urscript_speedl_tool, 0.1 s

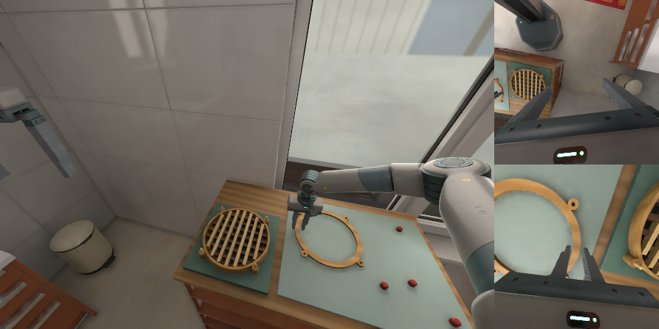R 227 692 484, 0 100 0, -98 0 17, 30. L -453 240 301, 0 100 0, -100 0 -7, 128. Base. Camera 739, 0 59 81, 100 0 0

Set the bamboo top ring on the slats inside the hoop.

speedl(in_tool([0.002, 0.007, 0.079, 0.00, 0.00, 0.00]), a=5) # right
rq_move(195) # right
speedl(in_tool([0.000, 0.000, 0.000, 0.00, 0.00, 0.00]), a=5) # left
rq_move(0) # left
set_base([0.000, 0.000, 0.00])
